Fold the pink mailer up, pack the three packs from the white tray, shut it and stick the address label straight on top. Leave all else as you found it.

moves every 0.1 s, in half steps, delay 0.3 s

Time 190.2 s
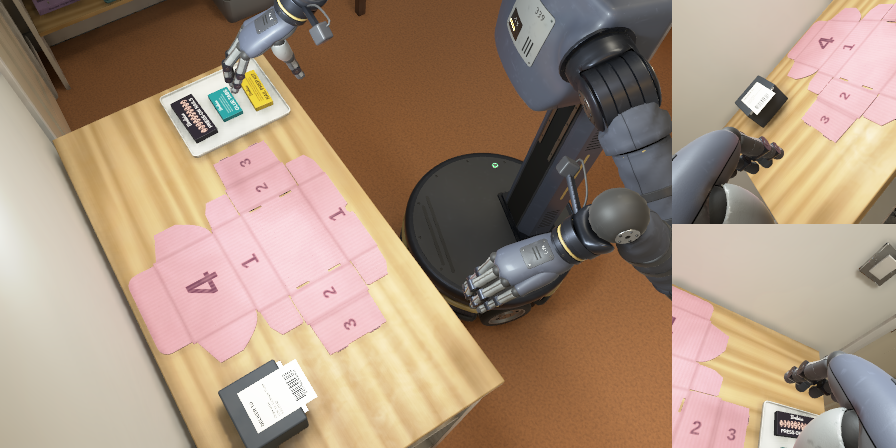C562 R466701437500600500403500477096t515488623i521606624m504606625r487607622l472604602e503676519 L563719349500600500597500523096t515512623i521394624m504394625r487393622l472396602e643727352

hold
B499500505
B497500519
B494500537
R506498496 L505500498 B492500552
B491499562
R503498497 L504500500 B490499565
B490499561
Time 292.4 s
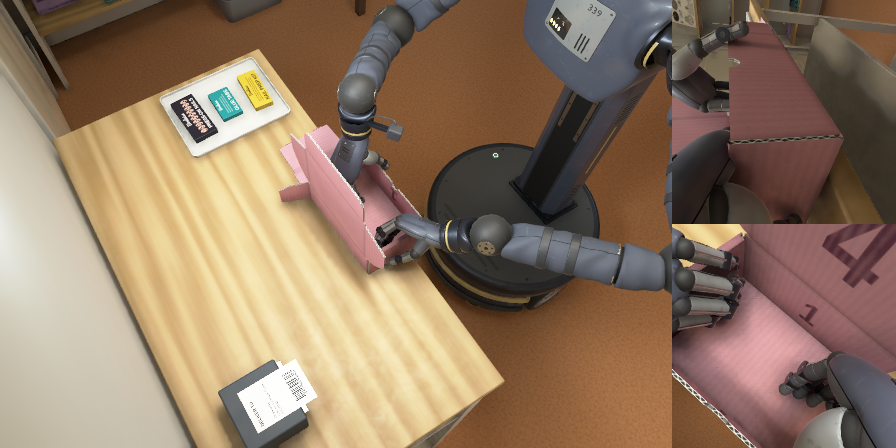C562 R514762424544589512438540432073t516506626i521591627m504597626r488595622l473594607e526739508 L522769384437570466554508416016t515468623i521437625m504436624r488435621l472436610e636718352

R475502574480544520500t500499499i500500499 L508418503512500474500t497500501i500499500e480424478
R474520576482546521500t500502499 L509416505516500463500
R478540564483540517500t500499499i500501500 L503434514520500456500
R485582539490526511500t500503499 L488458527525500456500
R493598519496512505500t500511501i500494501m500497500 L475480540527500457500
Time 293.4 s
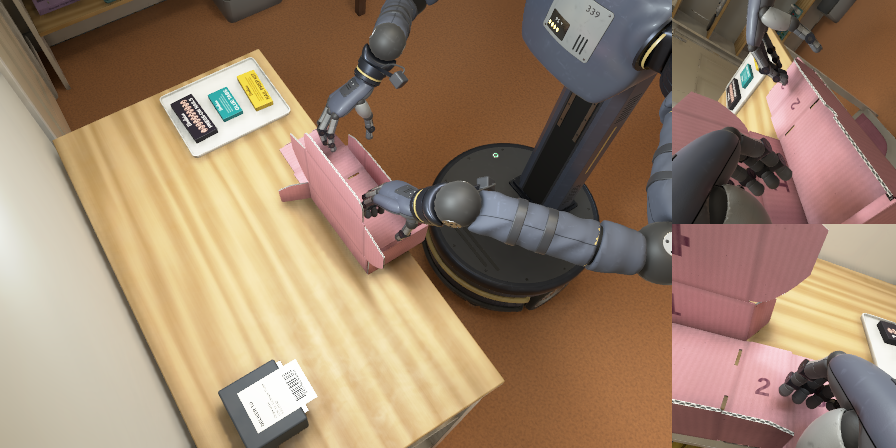C562 R503763449511595471406500466069t515505625i521588626m504590625r488593622l472594608e539750544 L521749393481598491557503418050t515486624i521421625m504421625r488420621l472418609e617701353

L497600503
L501570498
L503538499
L502528501
L503536499
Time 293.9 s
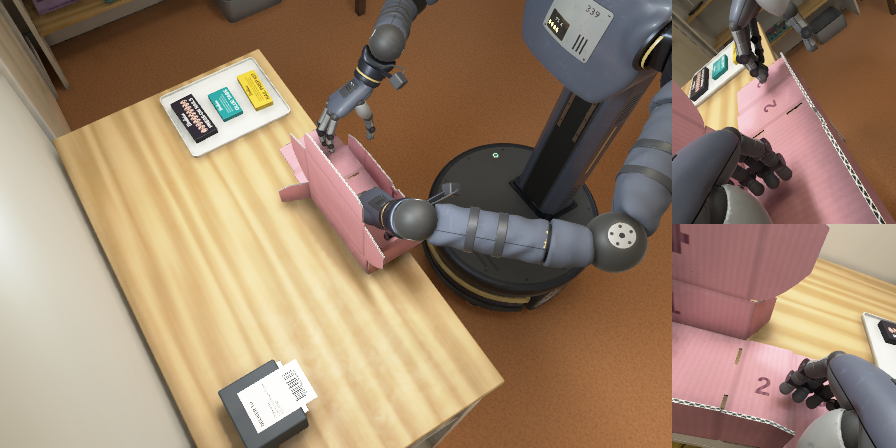C562 R503764449511595471406500466075t515502624i521591626m504592625r488593622l472594608e539750544 L517768400499600503558503419050t515486624i521421625m504421625r488420621l472418609e605710361

Lt500498500
hold
Lt500497501
R497502497 Lt499496501
Lm499500500
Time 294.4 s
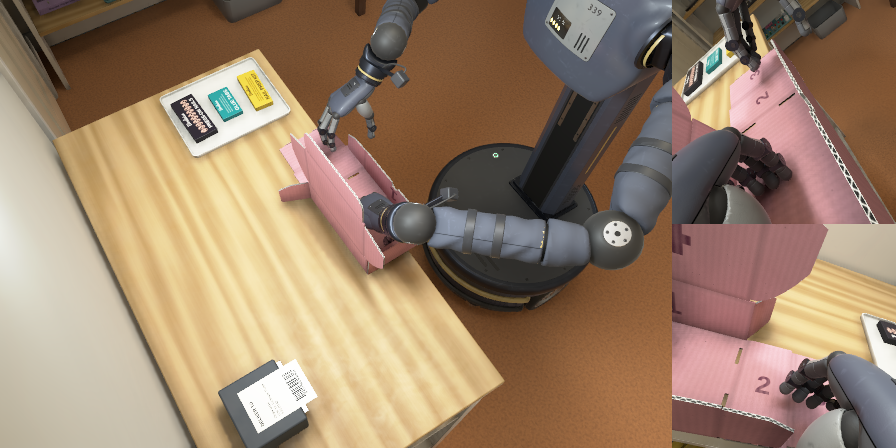C562 R504763450510595471406500466075t515502624i521591626m504592625r488593622l472594608e539750545 L517771400498600501558501419052t515488624i521421625m504421625r488420621l472418609e605712362

Lt499495501
R495502496
R495500496
R495502496 L503536497t499495500
hold
Lt499494500
R495504496 Lm501500500
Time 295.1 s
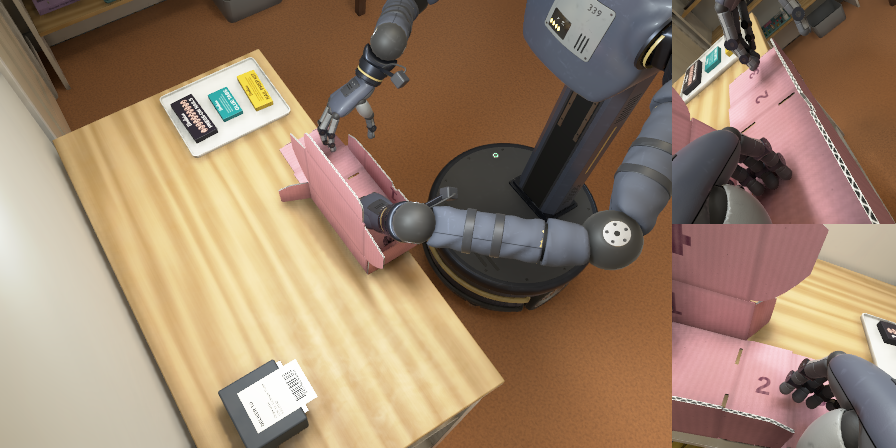C562 R504763450510595471406500466075t515502624i521591626m504592625r488593622l472594608e539750544 L517771400499600500558501419051t515487625i521421625m504421625r488420621l472418609e604711362

R479502494500508500500 Lt499493500
R459502489500518500500
R451502484500522500500
R452502480500522500500e486498463
R456504475501522498500e486496457 Lt498492500
R459502468500522500500e489498449
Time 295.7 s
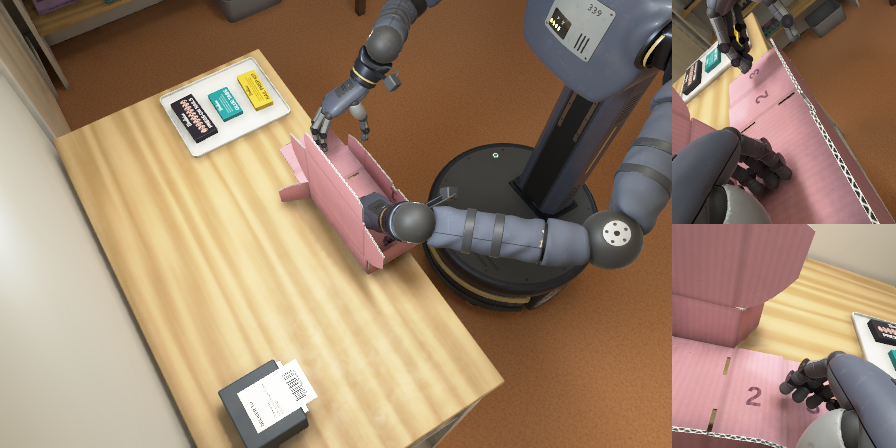C562 R499763448508595470403500474075t515502624i521591626m504592625r488593622l472594608e538750542 L517771400499600500558501419051t515487624i521421625m504421625r488420621l472418609e604711362

R470502459502524501500t501502500
R484504451502528501500
R499504451500530500500t502504501 Lt498491500
R511504453500528500500
R496504471500506500500
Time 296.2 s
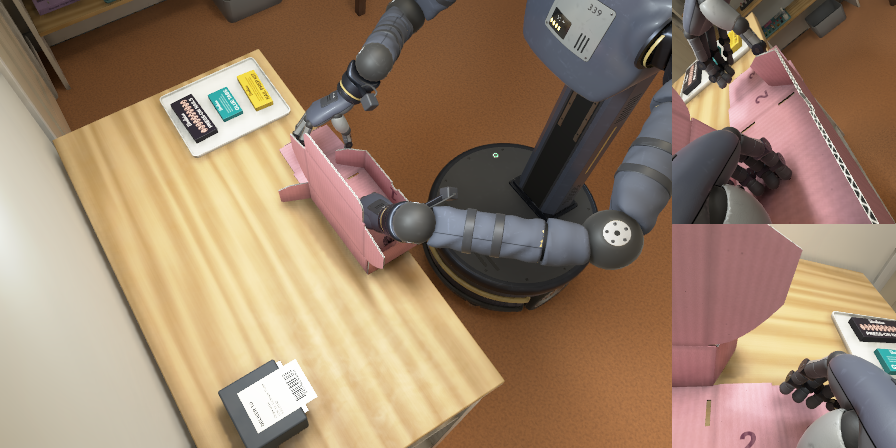C562 R489762441501595469400500496077t514499624i521591626m504592625r488593622l472594608e536750529 L517771400499600500559501419051t515487624i521420625m504421625r488420621l472418609e604711362

R471506491501474503500t503501500 Lt498491500
R453508506501456503500
R452510510501452503500t502499500
R452510508501452503500t500498500 Lt498491500i500501500
R453508506501452503500t499498500
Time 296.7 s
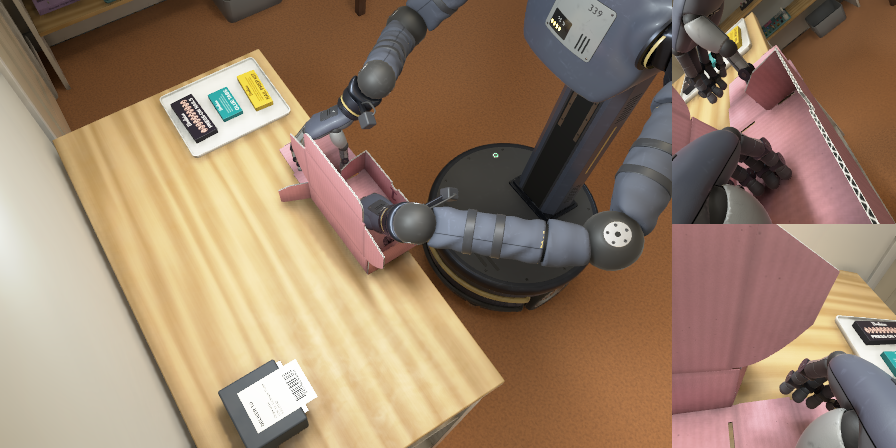C562 R487763434499595470400498497073t515504625i521591626m504592625r488593622l472594608e536750519 L517771399499600500559501419050t515486624i521420625m504421625r488420621l472418609e604711362

R452508508501452503500
R452510508501452503500
R450508507499452502500
R453508506499452502500
R460508494500454506500 Lt498490500
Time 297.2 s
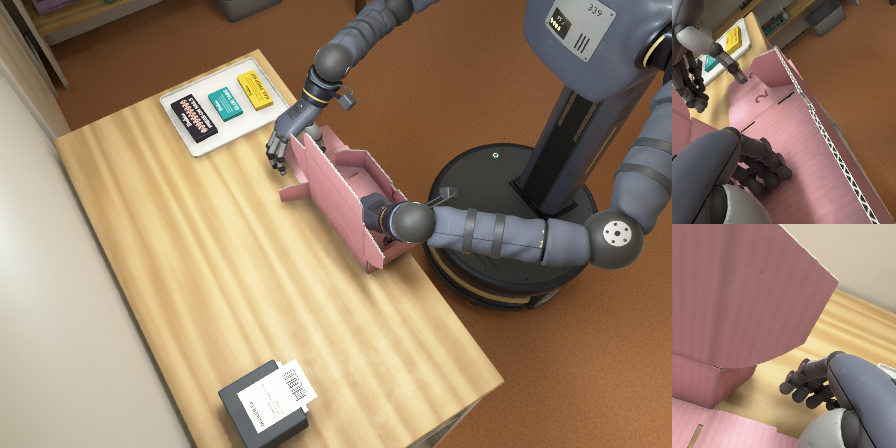C562 R476764436510596473412496453075t516502625i521591626m504592625r488593622l472594608e528743529 L517771399499600500559501419050t515486625i521421625m504421625r488420621l472418609e604711362

R468508477501454509500
R473506469501454509500
R474506467502454511500 Lt497490499
R475508465502452511500
R476508466501452509500
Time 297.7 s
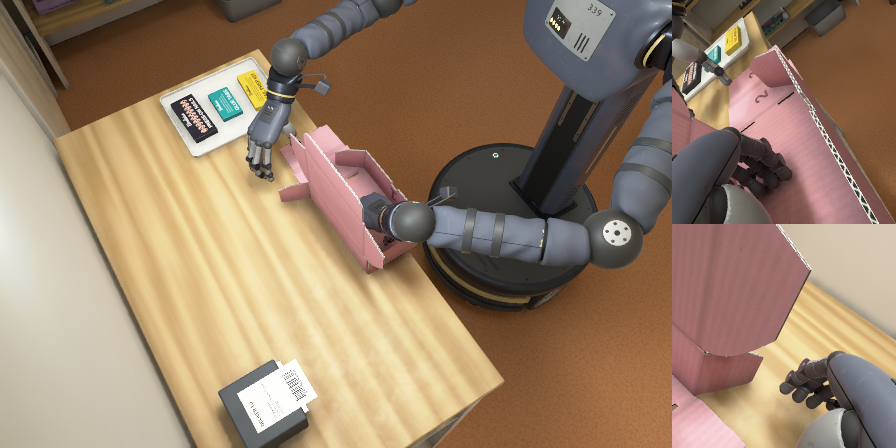C562 R466765435516597479441493419075t515502625i521591626m504592625r488593622l472594608e521735527 L517771399499600500559500419050t515486625i521421625m504421625r488420621l472418609e604711362

R484508462501454509500
R495506456502454507500
R515504459501458503500
R533504469500464500500
R527506508502486494500 Lt497490499
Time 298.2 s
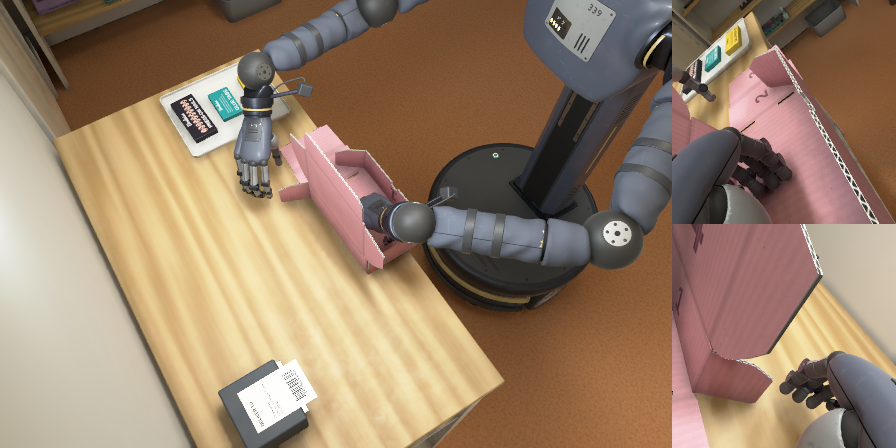C562 R462766426515598487482489402075t515502625i521591626m504592625r488593622l472594608e516724509 L517771399499600500559501419050t515486624i521421625m504421625r488420621l472418609e604711362

R512504547503512486500
R507506562504530478500
R510504553503536474500
R514502537503540474500e508534571 Lm499500500
R518502526503542475500e511530568
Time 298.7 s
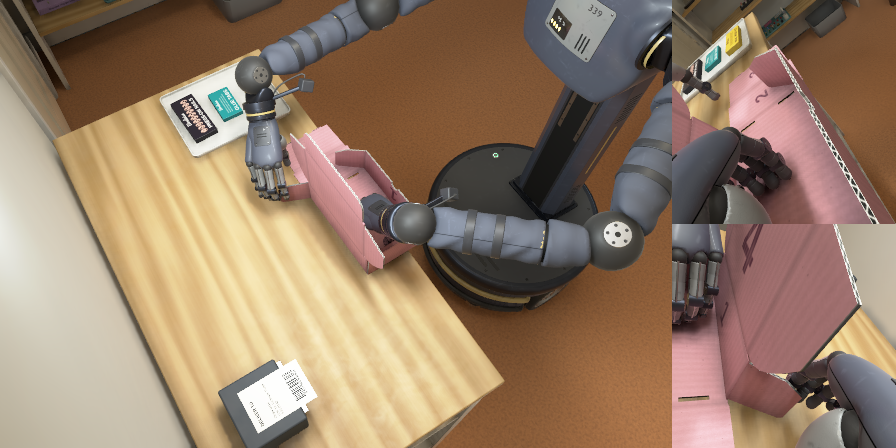C562 R469765428522597490494491401075t515502625i521591626m504592625r488593622l472594608e516722505 L517771399499600500559501419050t515486624i521421625m504421625r488420621l472418609e604711362

R523502517501542481500
R527502512499544485500
R534502511503532492500
R545502512504512500500
R555502514509490510500
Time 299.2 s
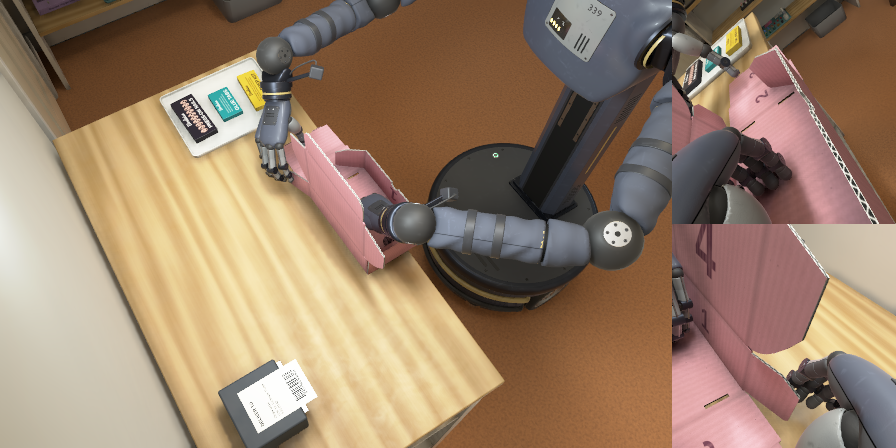C562 R476764437535591480456497410075t515502625i521592626m504592625r488593622l472594608e519732524 L517771399499600500559501419050t515486624i521421625m504421625r488420621l472418609e605711362

R560504516513472516500
R541504511510474512500
R514504503
Ri500498500 Lt497490500
hold
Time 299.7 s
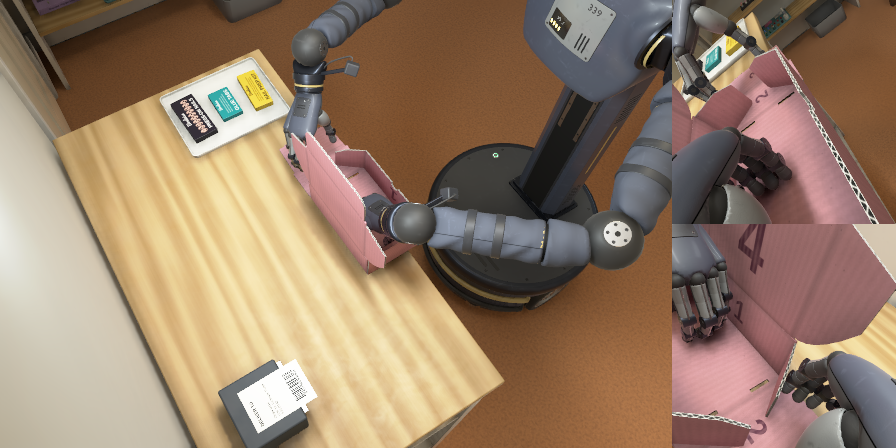C562 R490763441528595486457500410075t515502625i521593625m504592625r488593622l472594608e523736536 L517771399499600500559501419050t515486624i521421625m504421625r488420621l472418609e605711362

Ri501499499
hold
R495506496
hold
R494506498i500500501
Ri500501501
Lt496490499i500500499
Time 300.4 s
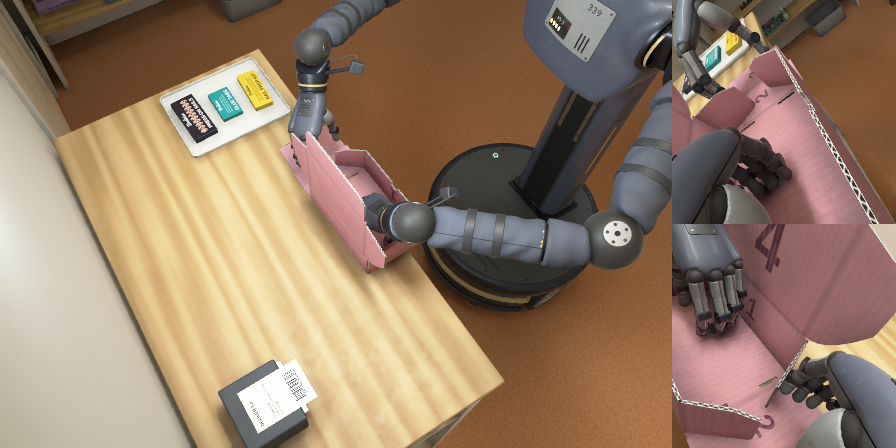C562 R491764442528595488459500409075t515502625i521591625m504592625r488593622l472594608e524736537 L517771399499600500559501419050t515486624i521421625m504421625r488420621l472418609e604711362

hold
R498506495500504500500
R502506494500518500500 Li500499500m501500500
R507506494500528500500i500501500 Li500500501
R509506493501532498500 Li500500501
R510506489501532498500
R508510484500530500500
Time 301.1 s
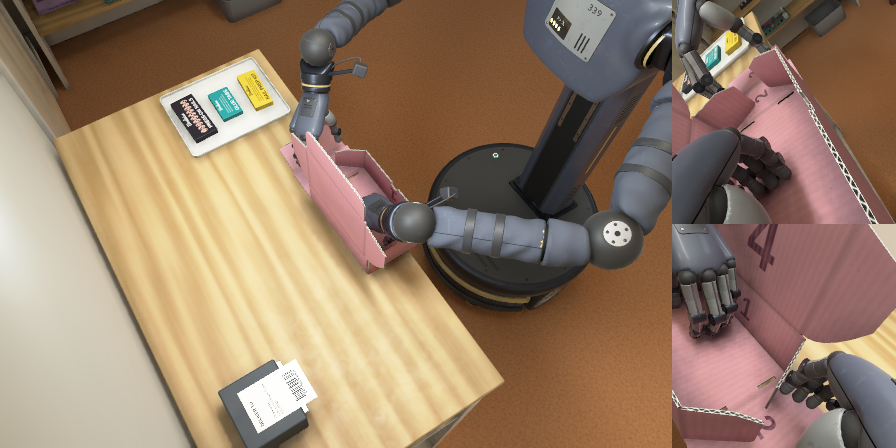C562 R491764441526595485451500413075t515502625i521591626m504592625r488593622l472594608e524737538 L517771399499600500559500419050t515486624i521421625m504421625r488420621l472418609e604711362

R505512481502530501500
R502512477502532501500 Lt497490500
R504512472502528501500
R509510463502520501500
R513508458503514499500
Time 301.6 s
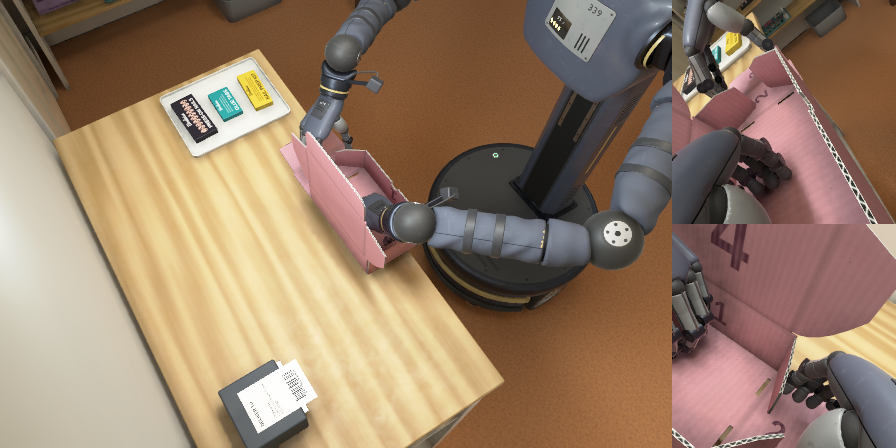C562 R494765438520595478428500431075t515502625i521592626m504592625r488593622l472594608e528741539 L517771399499600500559501419050t515486624i521421625m504421625r488420621l472418609e605711362

R516508457500510500500
R517508455500510500500 Lt497489499
R519510456501510498500i501501499
R517510459501508498500t505500500 Li500499500
Rt505499499
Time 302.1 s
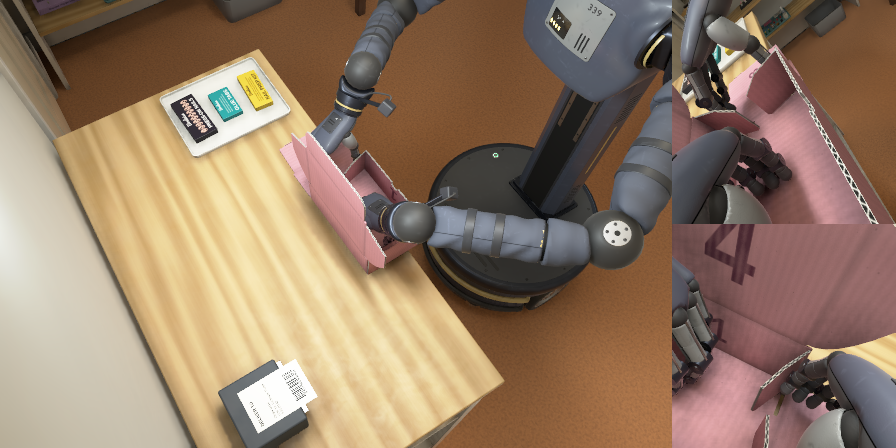C562 R498766429516596475417499444075t512502624i520592626m504592625r488593622l472594608e531745530 L517771400499600500559500419050t515486625i521421625m504421625r488420621l472418609e604711362

R499504491i501502500
Rt503498499
hold
Rt501497500
hold
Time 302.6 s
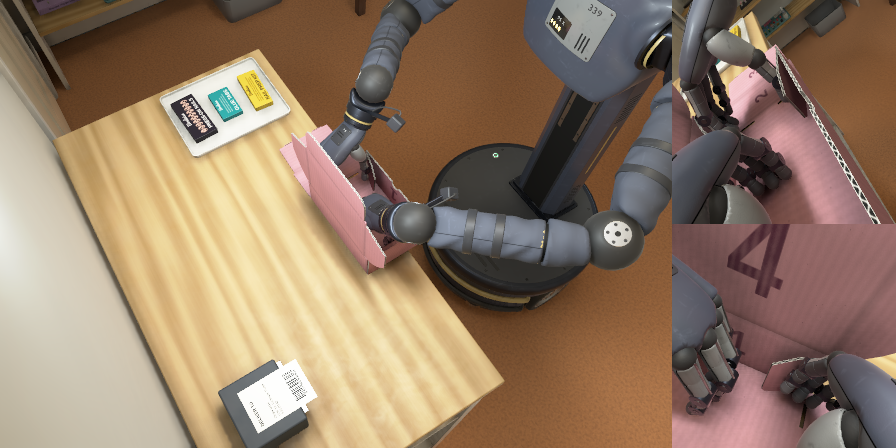C562 R501767423515596475415500448074t516503624i521592625m504592625r488593622l472594608e532747523 L517771399499600500559500419049t515485624i521420625m504421625r488420621l472418609e604711362

Rt500497500
R494486500t499492500i500506500m500505500r500505500l500504498 Lt498490499
R490438505500500500500t499491500i500508500m500506500r500506500l500505498 Li501500500
R487410517495498507500t499491500i500508500e471470510
R492430533485492522500
R495466547477486532500t500498500i500501500 Lt498491500i500501501
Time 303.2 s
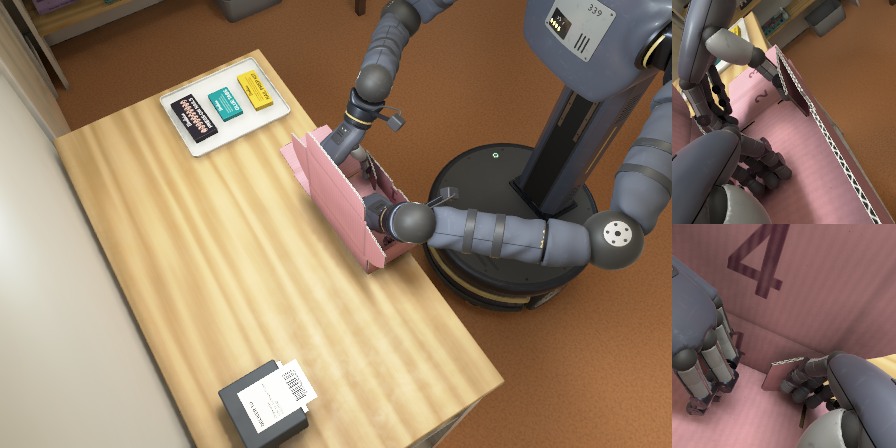C562 R501766423515596475415500448078t516500624i522594625m504593625r488593622l472594607e532747523 L517771399499600500559500419049t515485624i521420625m504421625r488420621l472418609e604711362

R496490552473482537500t500503500i500497500 L502534501504502501500
R496502552473482539500t500504500
R498506551473482539500i500498500
R498508551472484541500t500505500i500494500m500493500r500493500l500495502
R496508550472484541500t500513500i500487500m500488500r500488500l500490504 L502536501
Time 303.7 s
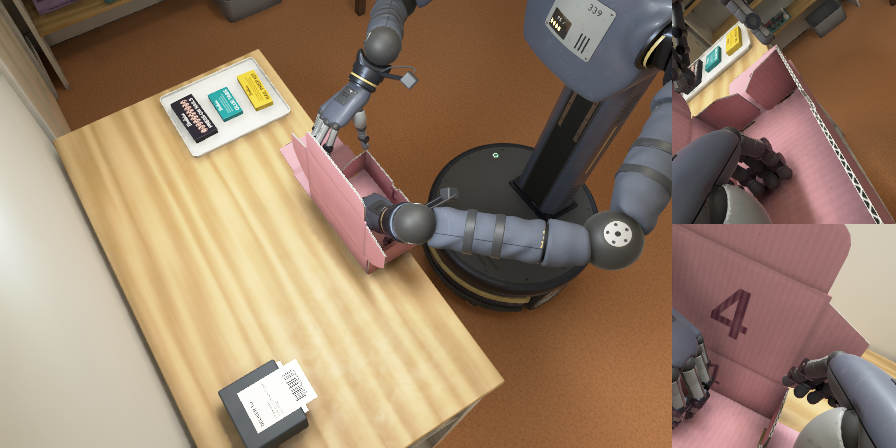C562 R500750433497592461422473443092t515492624i521600625m504598625r488598622l472598605e532745539 L517771399499600500559501419050t515486624i521421626m504421625r488420621l472418609e605711362

R496508550473482539500i500487500m500488500r500488500 Li500500499
R496510550473482539500t499512500i500489500m500494500r500495500l500491502
R500526551473488539500t499504500m500495500r500495500
R511558557473498537500t499500500i500499500m500499500
R522590561474508531500t501508500i499496500m500497500
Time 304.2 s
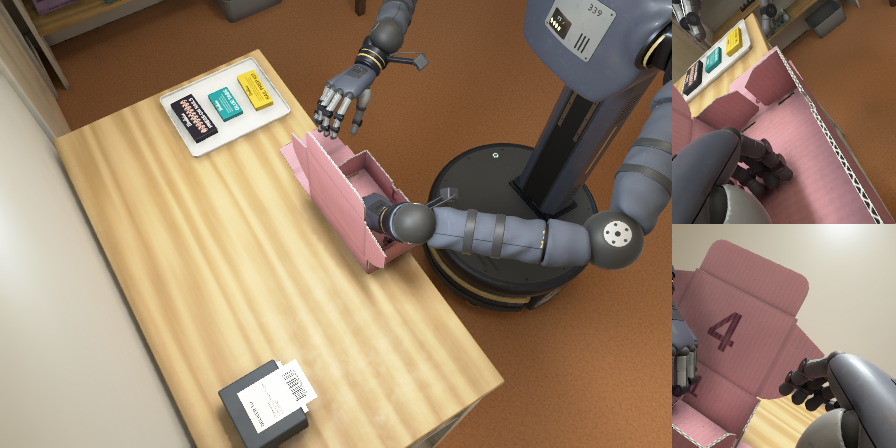C562 R499749446473573437450433445067t516505624i521587625m504588625r488588622l472590609e546744566 L517771399499600500558501419050t515486625i521421626m504421625r488420621l472418609e605711362

R528610562476516525500t500501500i500499500
R527622555480516520500t501509500i500495500m500497500
R520628537487512512500t500498500i500501500m500499500
R501620513492508505500
R469596484i500503500
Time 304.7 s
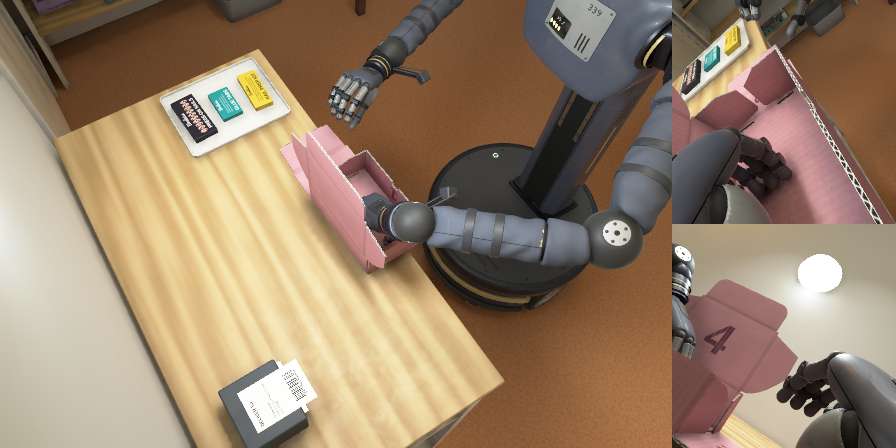C562 R504763462454543423476410464053t515513625i521580625m504583625r488583622l472585609e581757568 L517771399499600500558500419050t515486624i521421625m504421625r488420621l472418609e604711362

R454564470 Lt499491500i499499501
R467532479
hold
Lt499490499
hold
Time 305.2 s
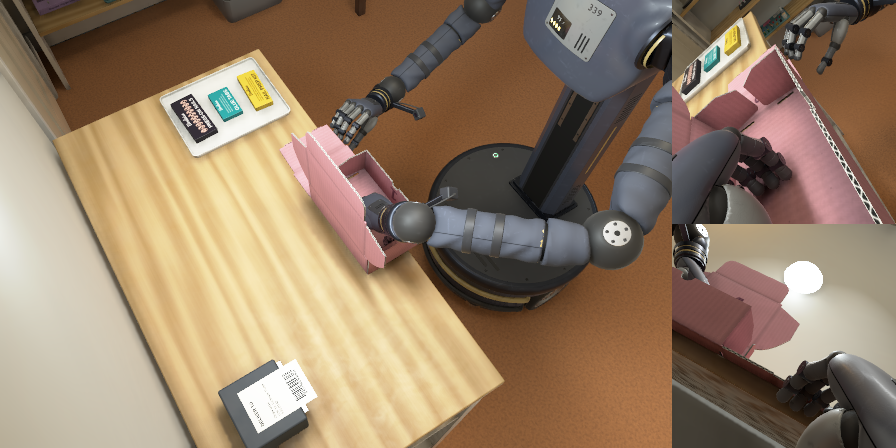C562 R502789464446533422481406473055t515512625i521582625m504582625r488583622l472585609e585764553 L517771399499600500558500419050t515486625i521421625m504421625r488420621l472418609e604711362

Li500498500
hold
R496506499
Lt500491500
R496504499 Li500498500
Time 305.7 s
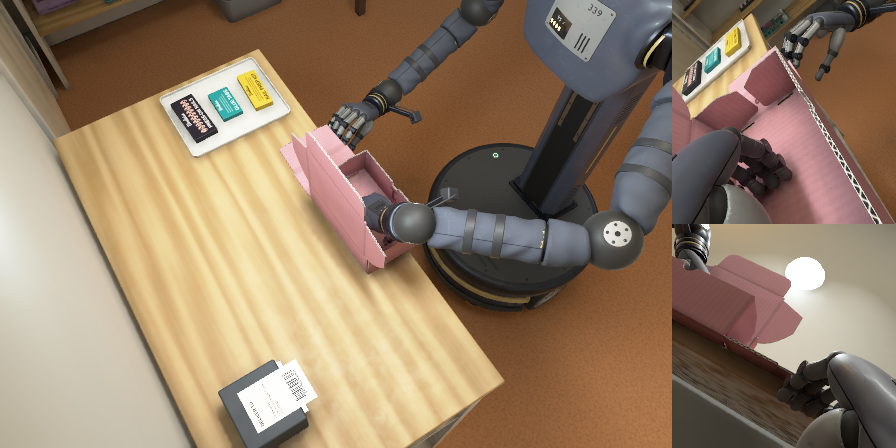C562 R501790464446534423481406472055t515512625i521582625m504582625r488583622l472585609e584764552 L517771399499600500558501419049t515486624i521421626m504421625r488420621l472418609e604711362

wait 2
R478486490
R466468481
R472452483
R488442493503496499500
R489434496503486499500r499506501
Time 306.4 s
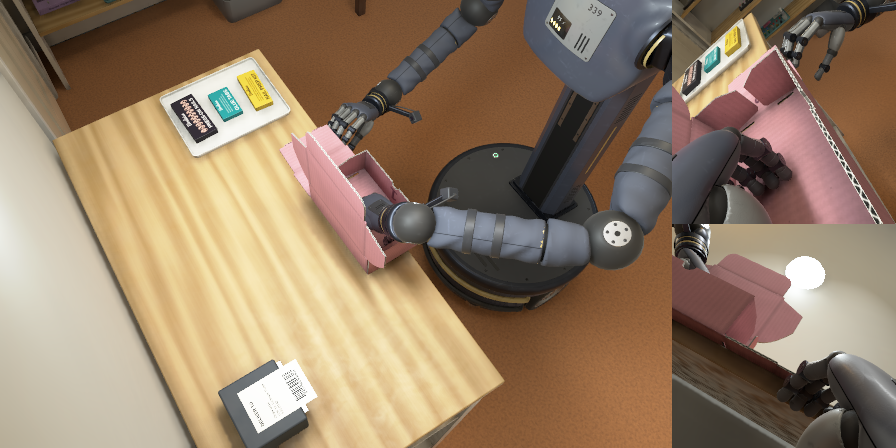C562 R499789463446534423480406472055t515512625i521582625m504582625r488583622l472585609e584764552 L517771399499600500558501419049t515486624i521421625m504421625r488420621l472418609e604711362

R489440494503474499500
R489458496505468498500r499500500
R489474496508466496500
R487484495508466496500r500499500
R485488494508466496500
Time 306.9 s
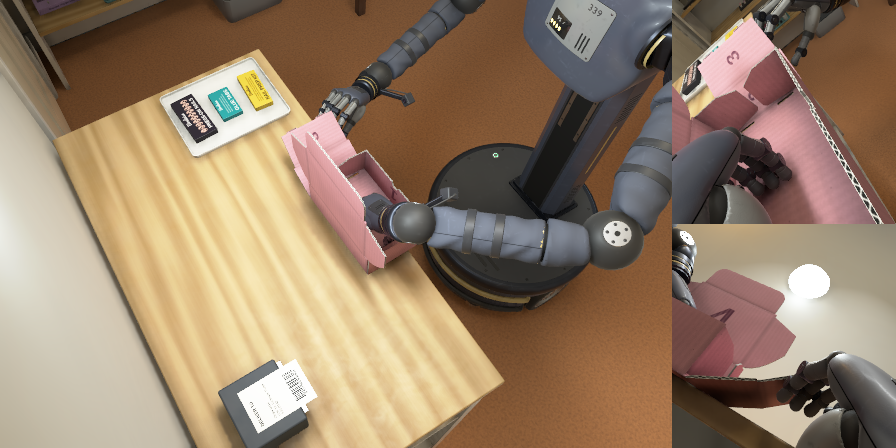C562 R496773461454535418483406469055t515512625i521581625m504582625r488583622l472585609e575760560 L517771399499600500558501419049t515486624i521421625m504421625r488420621l472418609e604711362

R487488495510466497500i500502500 Li500497500
R487488495510468497500
R485488494509468499500
R484488492509468499500
R481490487509468499500i500503500
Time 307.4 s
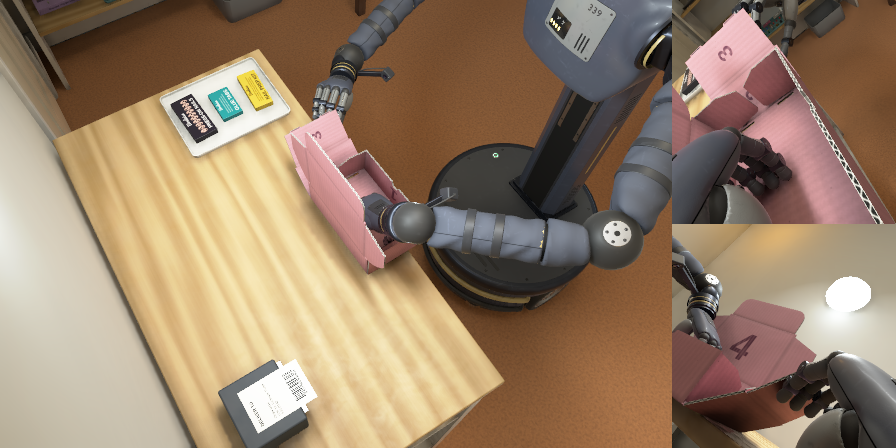C562 R495767460483542411493409458055t515512625i521581625m504582625r487582622l472585609e553747568 L517771399499600500558501419050t515486624i521421625m504421625r488420621l472418609e604711362

R481490482511466500500 Li499498500
R480490480511466500500 Lt500491499
R479490477511468500500 Li500499500
R479490477512468502500
R478488473512468502500 Lt500491500
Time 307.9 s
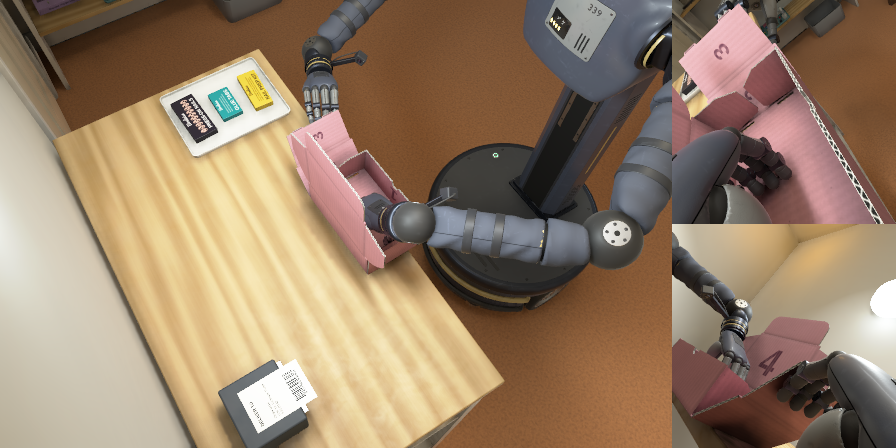C562 R493763458510549414507413451056t515512625i521582625m504582625r487582622l472585609e536738562 L517771399499600500558500419050t515486624i521420625m504421625r488420621l472418609e604711362

R481484459510470502500i500499500 Lm499500500
R486480446506472502500i500498500
R497482445502480501500
R510486450501490498500t500499500i501500500m500502500r500501500l500501500 Lt500490500i500500501
R516492457501494498500i500501500
